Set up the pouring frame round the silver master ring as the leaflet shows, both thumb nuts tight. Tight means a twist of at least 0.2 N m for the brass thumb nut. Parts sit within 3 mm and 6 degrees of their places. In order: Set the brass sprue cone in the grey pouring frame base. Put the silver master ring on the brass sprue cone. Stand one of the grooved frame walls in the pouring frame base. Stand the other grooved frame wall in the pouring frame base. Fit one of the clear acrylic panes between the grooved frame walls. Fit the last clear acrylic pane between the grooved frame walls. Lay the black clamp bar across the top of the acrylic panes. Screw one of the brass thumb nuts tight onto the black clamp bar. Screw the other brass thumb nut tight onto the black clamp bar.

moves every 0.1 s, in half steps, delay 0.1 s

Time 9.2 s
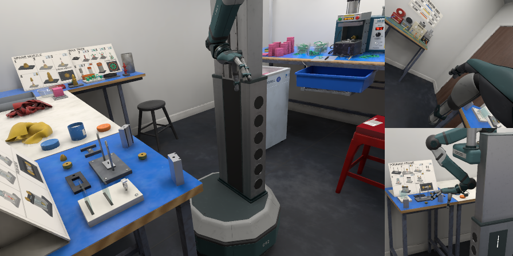C524 R536554457515588454518452414096t515488623i521606624m504606625e535457446

hold
B499500502
B498500508
B496500517
B493500527
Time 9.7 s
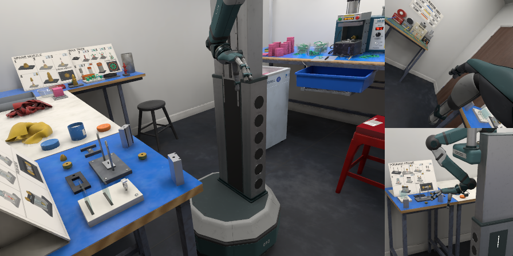C524 R538554458516588455519452414096t515488623i521606624m504606625e536457446

B491500536
B489500544
B487499551
B485499557
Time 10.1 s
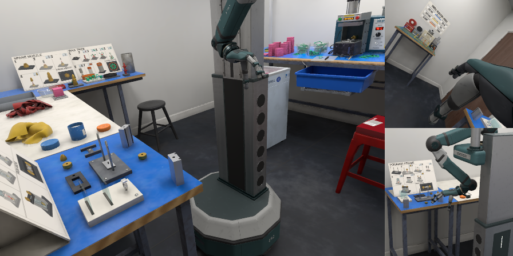C524 R551554463521588457530452417096t515488623i521606624m504606625e551457451

R502500502 B484499564
B482499569
B480499575
B479499579
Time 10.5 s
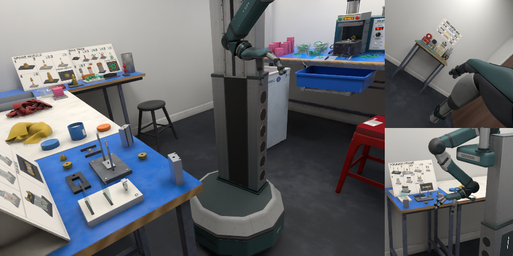C524 R570554473529588462545452425096t515488623i521606624m504606625e573457462

B479498583
B479498585
B478498586
B478498586
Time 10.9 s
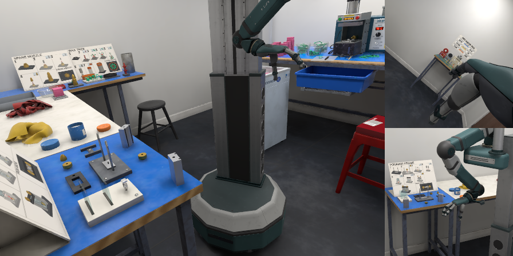C524 R590554491538588470562452438096t515488623i521606624m504606625e596457481

B478498586
B478498584
B478498582
B479498579
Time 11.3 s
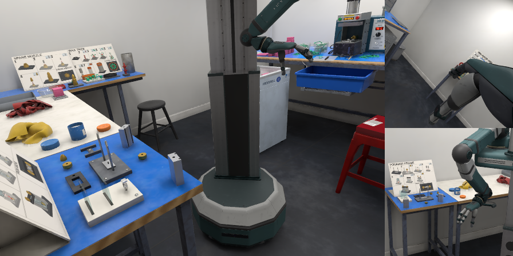C524 R606554514544588480575452455096t515488623i521606624m504606625e613457505

B481498575
B482498570
B483499564
B485499558
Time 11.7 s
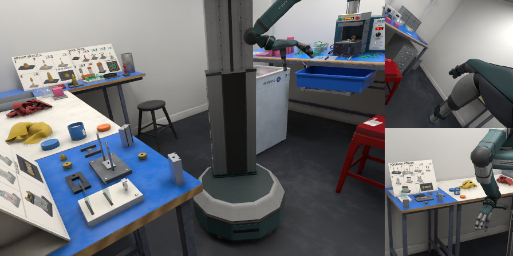C524 R613554533547588489582452470096t515488623i521606624m504606625e621457523

B487499552
B489499545
B490499537
B493499528
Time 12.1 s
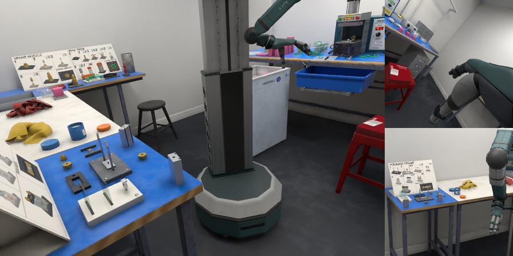C524 R617554550548588496586452483096t515488623i521606624m504606625e627457544

B495499519
R500500498 B497499511
B501499501
B508499489
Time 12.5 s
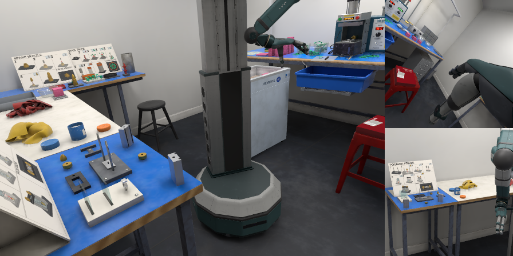C524 R617554554548588498587452486096t515488623i521606624m504606625e627457548

B517499477
B526499466
R499500494 B534498456
B541498445
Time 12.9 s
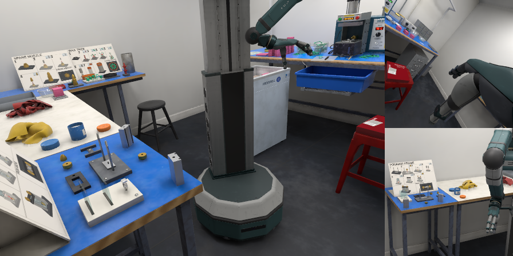C524 R617554540548588494585452479096t515488623i521606624m504606625e627457537

B547497437
B551497429
B554496424
B556496421
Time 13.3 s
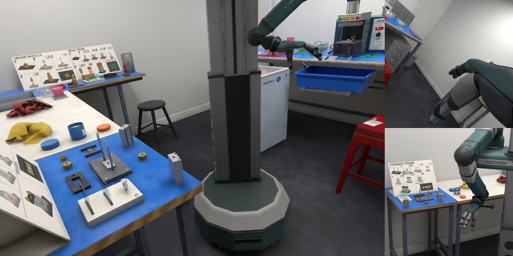C524 R610554502545588483578452460096t515488623i521606624m504606625e618457494

B556496421
B554496423
B551496427
B546497434
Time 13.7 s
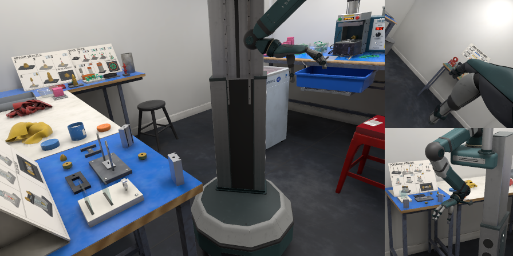C524 R597554470541588475569452445096t515488623i521606624m504606625e606457464

B540497443
B533498453
B526499465
B517499478
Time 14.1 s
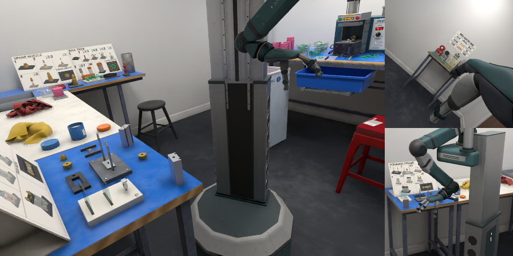C524 R581554445536588468558452434096t515488623i521606624m504606625e586457434

B508499489
R503500503
hold
hold
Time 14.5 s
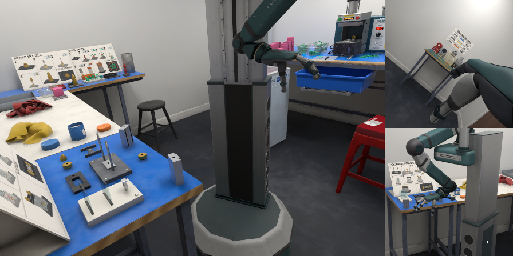C524 R579554443535588468558452434096t515488623i521606624m504606625e584457432

hold
hold
R500498500
hold
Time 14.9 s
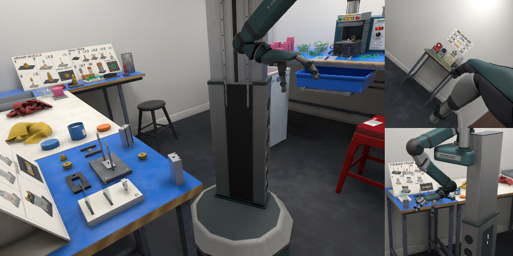C524 R579554442535588468557452433096t515488623i521606624m504606625e584457432

hold
hold
R493498487500506500500t500509501i500491501m500491500 B500500500
R486498472500512500500t500512501i500488501m500488500
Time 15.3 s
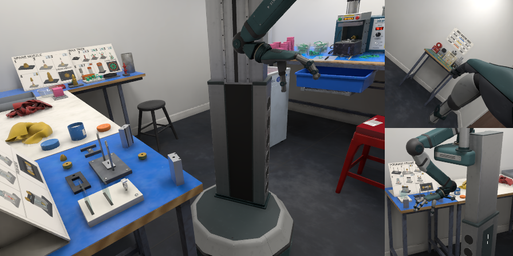C524 R579554442535588467557452433096t515488623i521605624m504606625e583457432

R484498473500512500500t500514501i500487500m500488500
R490500484t500512500i500489500m500488500
Rt500501500i500499500m500499500
Rt500511500i500493500m500496500
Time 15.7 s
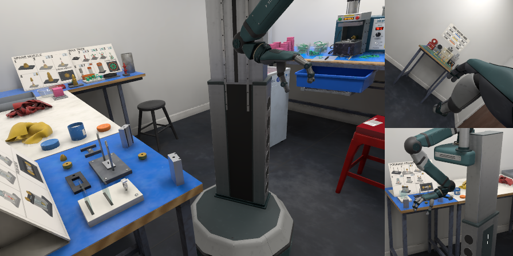C524 R577553438533588465552452430069t515505625i521588625m504590625e580455428

Rt500505500i500496500m500495500
R498500500t500504500m500495500
Rt500502500i500497500m500499500
Rt501515498i500489499m500496499
